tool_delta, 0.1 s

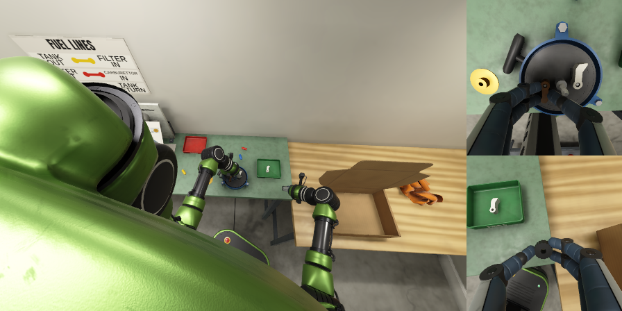R 292 880 296, 9 88 46, 99 -4 -11, 18, tips 0 -21 145, 12 15 146, -12 14 146. L -16 901 355, 0 100 0, 98 0 -18, 8, tips 0 13 144, 12 -12 146, -12 -11 146. Base. Head 33 61. Camera 954, 0 88 48, 100 0 0

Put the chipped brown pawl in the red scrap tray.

R500500500500500500485t500511497i500490496m500492497 L500500484500500500492t500490496i500508496m500510496 B500500500
